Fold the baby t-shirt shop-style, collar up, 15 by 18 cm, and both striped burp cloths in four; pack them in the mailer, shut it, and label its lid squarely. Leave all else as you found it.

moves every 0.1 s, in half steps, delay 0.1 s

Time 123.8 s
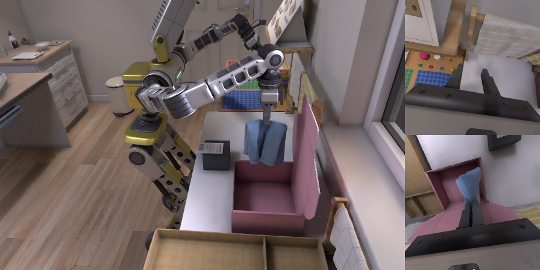C533 R545624457500600500511500599003e479595446 L572621604564577490483501401042e511607671

R504500525
R503500532502502499500
R504502538504502500500
R505502540
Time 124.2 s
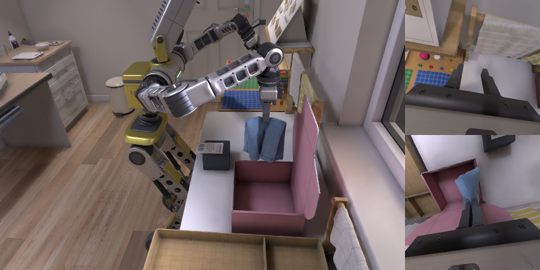C533 R546624462500600501512499599003e479594447 L572621604564577490483501401042e511606671

R505502540502500499500
R504504538504500498500
R503506537
R503506537504500500500
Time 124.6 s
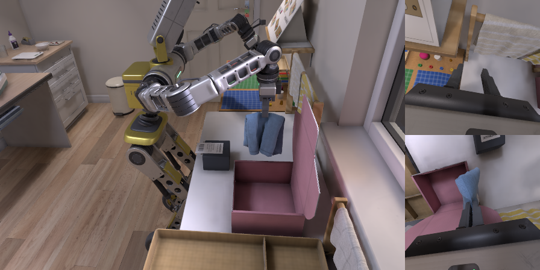C533 R547625472501600503512496599003e482594448 L572621604563577490483501401042e511606671

R505506536504500500500
R505508533504502500500
R504512534506502499500
R504518534508500498500
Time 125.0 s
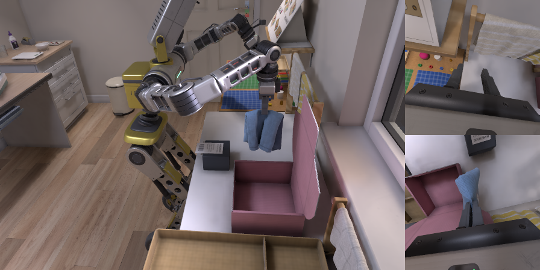C533 R548626479501600506512494599003e484595449 L572621604563577490483501401042e511606671

R504524534508500498500
R504530534508500498500
R504534530510500497500e500510496
R503536523511500499500
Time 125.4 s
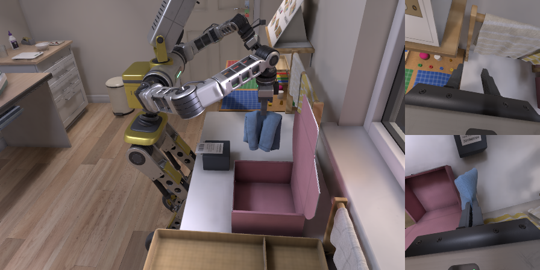C533 R548632486502599512512488599003e485597449 L572621604563577490483501401042e511606671

R501534515509500500500
R501534506508500498500
R501536497508500498500
R500538491508500498500
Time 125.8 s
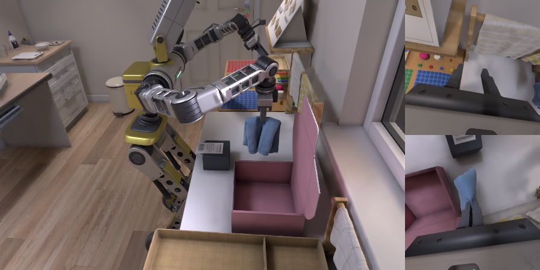C533 R549640489503598519511481598003e484601448 L572621604563577490483501401042e511606671

R498538487508500498500
R496536484508500498500
R496532479508500498500
R498526479508502498500
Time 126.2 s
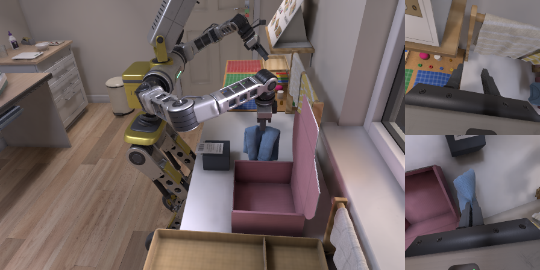C533 R548649485505597525511474596003e480607444 L572621604563577490483500401042e511606671

R499520476
R497516472
R495514469
R495512464501502497500
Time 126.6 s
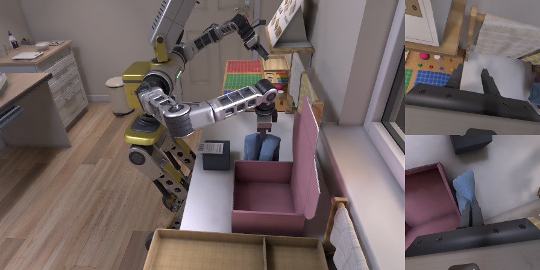C533 R548653480505596527512472595003e477609442 L572621604563577490483500401042e511606671

R496510462
R496510462499502498500
R495510460499502498500
R496510457
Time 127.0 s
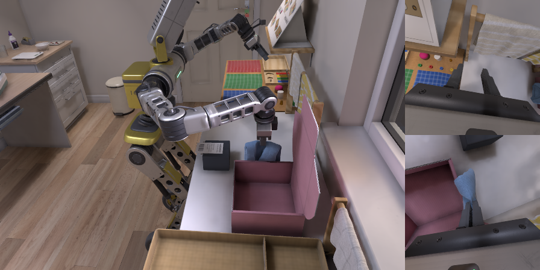C533 R547655472507596527512472595003e474611440 L572621604563577490483500401042e511606671

R495510460499502498500
R496512462499502498500e481498494
R495514462499502498500
R495514464497502499500
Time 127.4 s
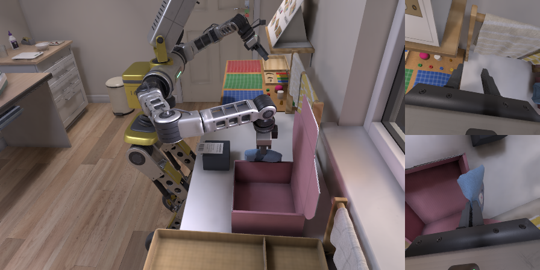C533 R546658463509596527513472595003e470611438 L572621604563577490483501401042e511607671

R495516464495504498500
R496518466495504498500
R495520467495504498500
R496522466493506499500
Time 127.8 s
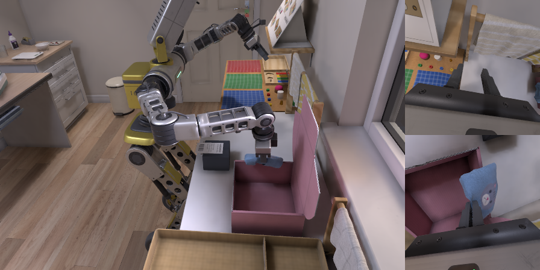C533 R545661455511597523515475596003e467613437 L572621604564577490483501401042e511607671

R496522466493506499500
R495522467495504498500
R495522471496504500500
R496520475496504500500
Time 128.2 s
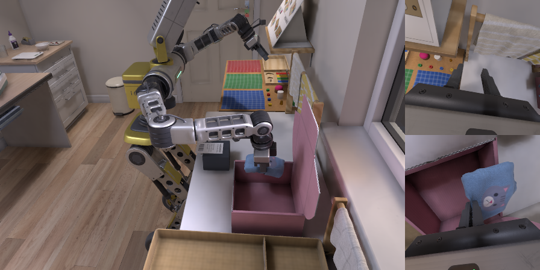C533 R544667447512598518519480596003e465614436 L572621604564577490483501401042e511607671

R497514481
R498510487497502499500
R499506494
hold
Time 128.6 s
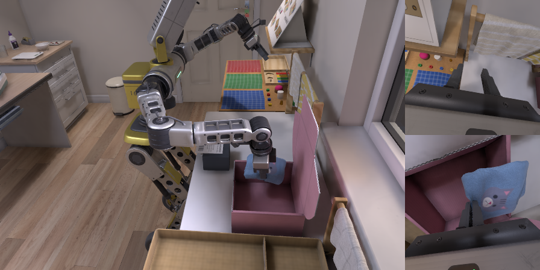C533 R543669444513598516520482596003e464615436 L572621604564577490483501401042e511607671

hold
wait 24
R501504497
R500508496
R498512492498502501500
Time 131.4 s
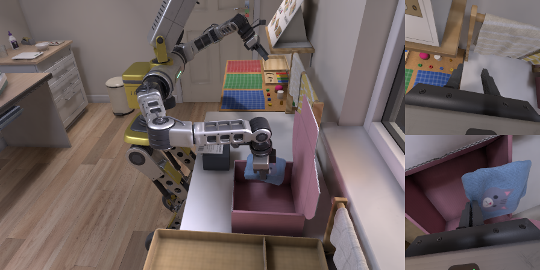C533 R543670444513598516520482596003e464615436 L572621604564577490483501401042e511607671

R497516490496502500500
R498518487
R499520485497502499500
R498520483495502498500
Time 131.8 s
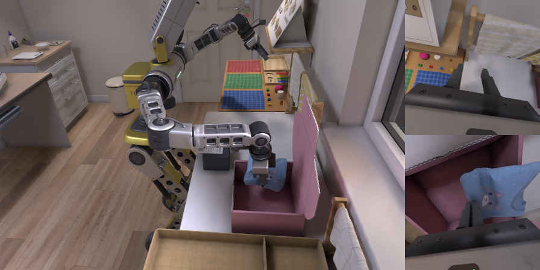C533 R543674441513598513521484597003e464616436 L572621604564577490483501401042e511607671

R496520484495502498500
R497520486497502499500
R498520483497502499500
R498520483496502500500
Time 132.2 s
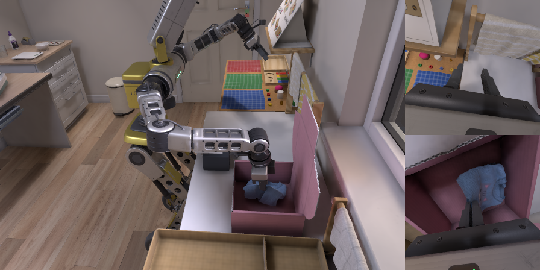C533 R542679437514598510522487597003e463618436 L572621604563577490483501401042e511607671

R498518483496502500500
R498518483496502500500
R497518481496502500500
R499516480496502500500
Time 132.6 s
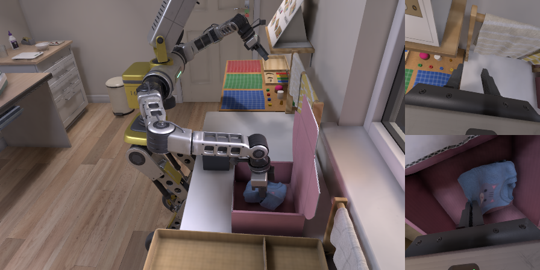C533 R542683433514599507523490597003e463619436 L572621604564577490483501401042e511607671

R498516479496504500500
R497514481
R496514479496502500500
R498514479496502500500
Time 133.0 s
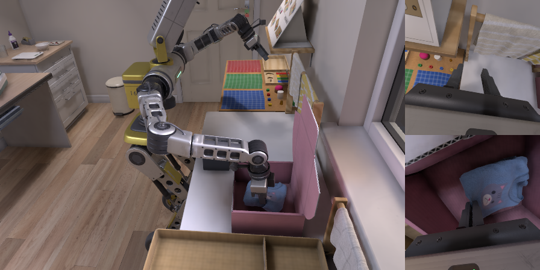C533 R541686430514599504525492597003e463619436 L572621604564577490483501401042e511607671

R498514479496502500500
R497514477496502500500
R497514477494502501500
R496512479
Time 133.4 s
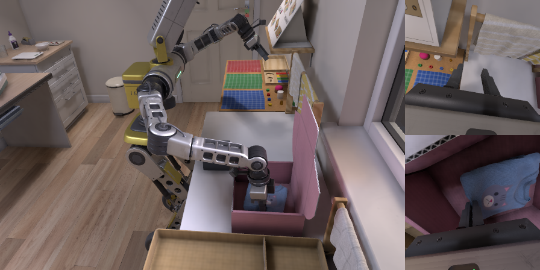C533 R541689424514599501526496597003e463620436 L572621604564577490483501401042e511607671

R498510483496502502500
R497506486
R499504489498502501500
hold
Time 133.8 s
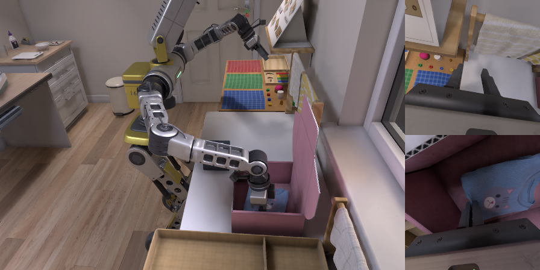C533 R540691421513599498527498596003e464621436 L572621604563577490483501401042e511607671

hold
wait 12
R502500499
R504502498
R506502499499502498500e507496501
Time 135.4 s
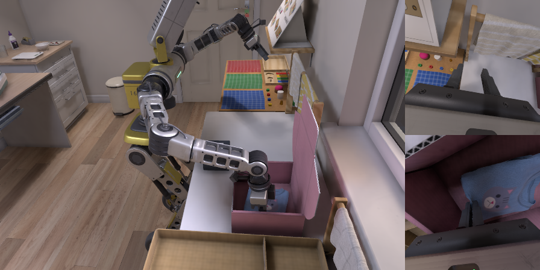C533 R540691421513599498527498596003e464621436 L572621604564577490483501401042e511607671

R508502498e505494502
R510500497496502497500
R509502496497502499500
R510502497499502498500
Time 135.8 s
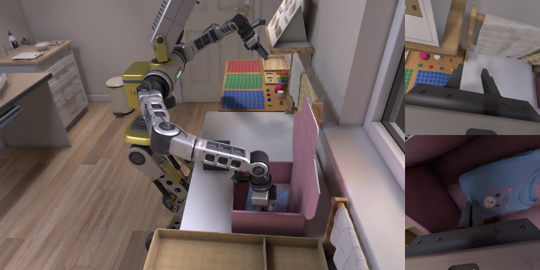C533 R542691420514599497528499596003e466620436 L572621604563577490483501401042e511607671

R508502498499502498500
R505502497
R505502497499502498500
hold
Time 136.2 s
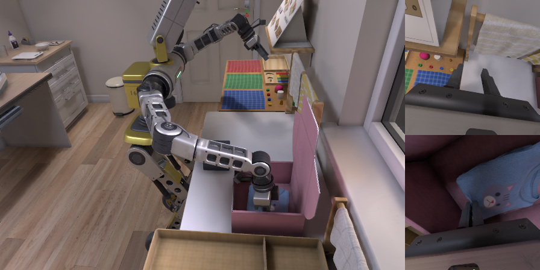C533 R544692420515599496529499596003e467620437 L572621604564577490483501401042e511607671

hold
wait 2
R498498501499500503517
R498494501499500503522
R500484500
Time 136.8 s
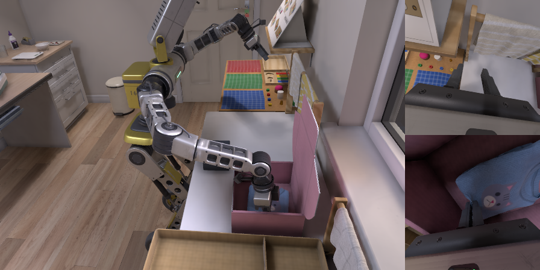C533 R544692419515599496530500595003e467620437 L572621604564577490483501401042e511607671

R500472500
R499462503
R500456504
R498456505500502500500
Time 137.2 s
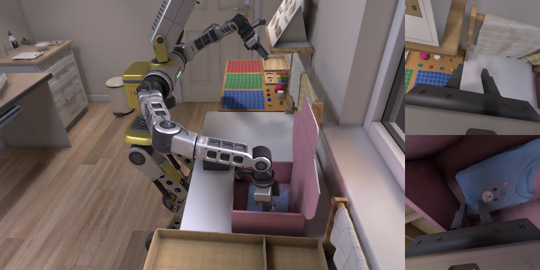C533 R544686420515599495530500595025e466619437 L572621604564577490483501401042e511606671

R496458506
R496460511502502499500
R496460515502504499500
R496462518501506497500
